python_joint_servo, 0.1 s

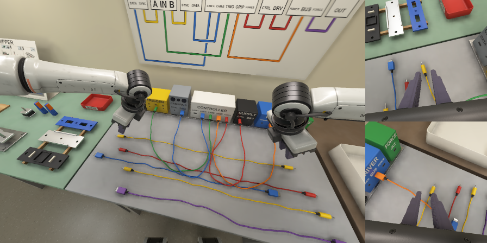R joints 101 55 -111 124 -105 104 -28, 381 -349 95, 5 -50 -87, -100 -9 0, 25. L joints 100 27 -114 97 -102 93 -38, 501 239 72, 15 47 -87, 95 -30 0, 25. Torso joints 331. Base. Head 0 48. Camera 149 0 499, 67 0 -74, 0 -100 0
right.servo_j([1.770, 0.962, -1.932, 2.167, -1.827, 1.809, -0.480])
right.gripper.move(0.025)
left.servo_j([1.746, 0.479, -1.989, 1.693, -1.784, 1.625, -0.664])
left.gripper.move(0.025)
torso.move(0.331)
base.move(0.000, 0.000, 0.000)
head.move(0.001, 0.837)

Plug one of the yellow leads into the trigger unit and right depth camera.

right.servo_j([1.728, 0.986, -1.946, 2.119, -1.824, 1.805, -0.391])
left.servo_j([1.726, 0.499, -2.000, 1.661, -1.785, 1.620, -0.636])
head.move(0.002, 0.837)
